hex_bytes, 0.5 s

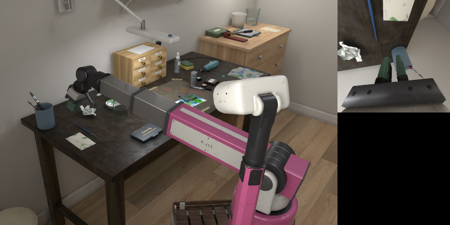R -411 724 1336, -45 89 9, -42 -13 -90, 14. Camera 1604, 2 49 87, 100 -3 0

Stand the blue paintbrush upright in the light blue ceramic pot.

B1977A7739FDC85AD0D88
